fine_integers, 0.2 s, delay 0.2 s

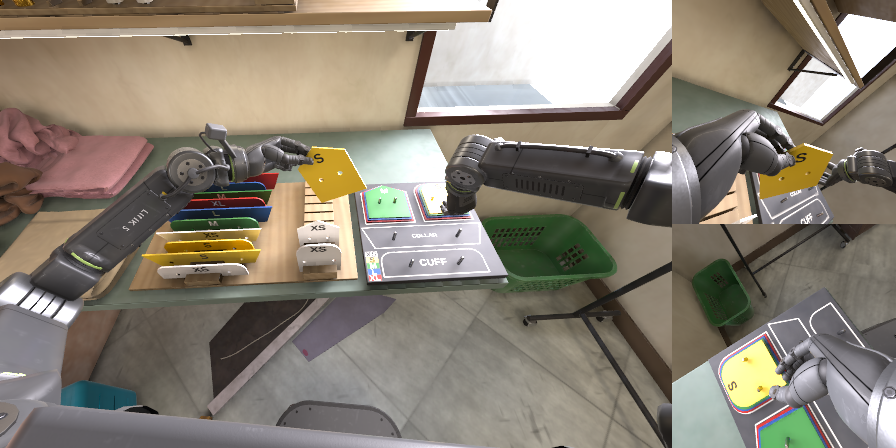R 616 -243 126, 79 10 -60, -48 -51 -72, 15, tips 12 25 105, 18 53 105, 4 53 106, -11 53 103, -23 56 92. L 535 90 272, -7 -98 -20, -99 5 11, 0, tips 12 -35 104, 21 -45 105, 5 -45 105, -9 -36 47, -18 -35 43. Base. Head 4 51. Camera 130 6 584, 63 5 -78, 8 -100 0
61552,-24275,12557,-21370,11428,-9882,1529,1221,2520,10456,1759,5330,10546,361,5289,10555,-1052,5346,10253,-2319,5557,9151,53515,8975,27220,13568,-13062,9870,0,1223,-3469,10411,2082,-4467,10529,529,-4504,10527,-879,-3557,4711,-1815,-3463,4317,0,0,0,760,8900

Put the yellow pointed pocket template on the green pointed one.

60319,-22193,14868,-20737,7339,-12060,2323,1227,2131,10455,1758,5765,10555,362,5765,10558,-1052,5817,10254,-2319,5997,9150,59027,2288,27009,10988,-10383,9858,0,1823,-6996,8073,1530,-2694,9556,331,-2521,9249,-848,-3529,4705,-1779,-3469,4336,6,-15,-3,780,8902
